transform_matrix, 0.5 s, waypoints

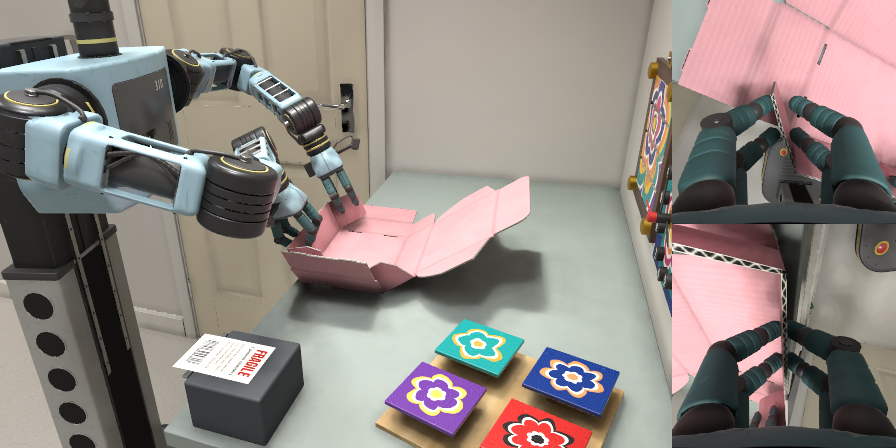R 350 99 52, 34 14 -93, -93 19 -31, 0, tips 18 -8 129, 19 6 128, -19 7 129, -19 -7 129. L 416 284 67, 43 -7 -90, 18 -97 16, 11, tips 18 12 131, 19 -15 132, -19 -12 131, -19 14 132. Base. Camera 549 -852 517, -13 91 -40, 99 12 -5
right matrix: -0.137 -0.931 0.338 0.350 -0.971 0.193 0.139 0.099 -0.194 -0.309 -0.931 0.052; gripper: 0.000; thumb: 0.018 -0.008 0.129; index: 0.019 0.006 0.128; middle: -0.019 0.007 0.129; ring: -0.019 -0.007 0.129
left matrix: 0.887 0.178 0.427 0.416 0.230 -0.970 -0.075 0.284 0.401 0.165 -0.901 0.067; gripper: 0.011; thumb: 0.018 0.012 0.131; index: 0.019 -0.015 0.132; middle: -0.019 -0.012 0.131; ring: -0.019 0.014 0.132
base: 0.000 0.000 0.000

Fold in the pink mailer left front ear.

right matrix: -0.138 -0.931 0.337 0.350 -0.971 0.194 0.139 0.099 -0.195 -0.308 -0.931 0.052; thumb: 0.018 0.003 0.124; index: 0.019 -0.011 0.119; middle: -0.019 -0.013 0.117; ring: -0.019 0.011 0.118
left matrix: 0.697 -0.542 0.470 0.416 -0.542 -0.827 -0.150 0.251 0.469 -0.150 -0.870 0.069; gripper: 0.008; index: 0.019 -0.011 0.130; middle: -0.019 -0.012 0.132; ring: -0.019 0.013 0.131
